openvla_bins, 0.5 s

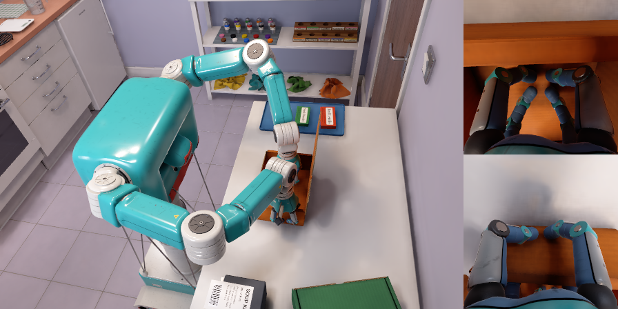R 170 198 1118, 18 71 68, -50 -54 68, 14, tips 0 -13 116, 14 0 117, 0 14 118, -14 0 118. L 197 85 1246, 14 69 71, 86 -44 25, 20, tips 0 17 120, 16 0 119, 0 -16 119, -17 0 120. Base. Camera 973, -11 -70 -71

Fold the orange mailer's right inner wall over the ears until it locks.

128 129 133 128 128 128 1 128 128 128 128 128 128 128 128 129 128 128 128 115 110 94 120 131 126 13 128 115 122 113 128 121 128 144 121 144 128 121 128 128 128
